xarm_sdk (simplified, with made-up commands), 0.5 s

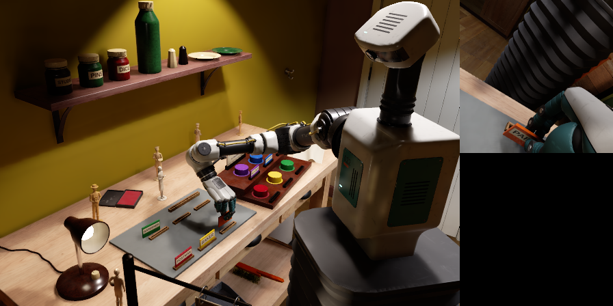R 258 -420 932, -4 6 -100, -60 80 7, 0, tips 15 37 124, 24 52 125, 6 53 125, -10 41 57, -22 41 52. Base. Camera 489 687 1684, -19 -89 -42, -98 20 2
arm.set_servo_cartesian([258.0, -419.7, 932.5, 176.0, 0.0, -143.2])
arm.set_gripper_position(0)
arm.move_thumb(15.1, 37.5, 124.0)
arm.move_index(24.0, 51.8, 125.3)
arm.move_middle(6.5, 52.6, 125.1)
arm.move_ring(-9.7, 41.1, 57.3)
arm.move_little(-21.6, 41.0, 52.2)
base.move(0.0, 0.0, 0.0)

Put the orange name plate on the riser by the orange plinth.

arm.set_servo_cartesian([296.1, -453.5, 966.9, 175.9, 0.9, -162.0])
arm.move_thumb(16.0, 47.0, 120.8)
arm.move_index(22.4, 46.7, 123.5)
arm.move_middle(5.7, 48.7, 123.4)
arm.move_ring(-10.1, 43.5, 55.4)
arm.move_little(-21.5, 41.7, 50.9)
